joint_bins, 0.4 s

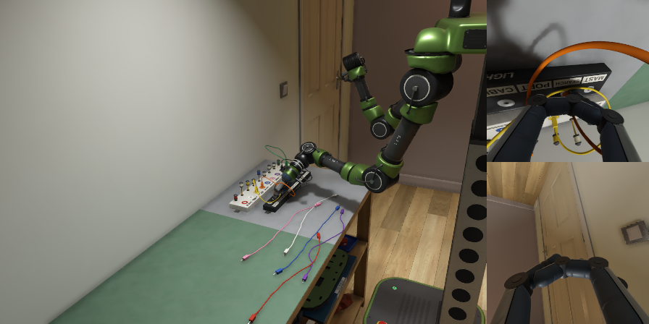R joints 15 29 125 -68 -111 -81, 538 -508 1213, 57 -63 -53, 78 62 9, 0, tips 0 -17 145, 12 -21 97, -12 20 147. L joints -19 14 83 -63 -91 -68, 626 193 842, 46 28 -84, -3 95 31, 0, tips 0 11 146, 12 21 97, -12 -9 143. Torso joints 615. Base. Camera -52 1500 1624, 50 -78 -39, -85 -52 -7

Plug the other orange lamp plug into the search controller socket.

128 128 129 128 128 128 0 128 128 128 128 128 128 128 128 128 128 128 135 128 125 122 0 128 128 128 128 128 128 128 128 128 128 128 128 128
